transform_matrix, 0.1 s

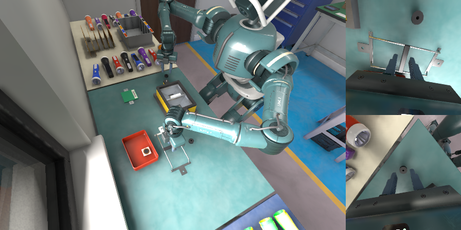R 321 -224 50, 0 -1 -100, -81 58 0, 35. L 504 229 33, 0 1 -100, 1 100 1, 31. Base. Camera 677 506 690, -30 -52 -80, -90 44 5
right matrix: -0.584 -0.811 -0.002 0.321 -0.811 0.584 -0.007 -0.224 0.007 -0.002 -1.000 0.050; gripper: 0.035
left matrix: -1.000 0.008 0.002 0.504 0.008 1.000 0.006 0.229 -0.002 0.006 -1.000 0.033; gripper: 0.031
base: 0.000 0.000 0.000

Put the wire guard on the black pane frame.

left matrix: -1.000 0.008 0.002 0.504 0.008 1.000 0.006 0.229 -0.002 0.006 -1.000 0.030
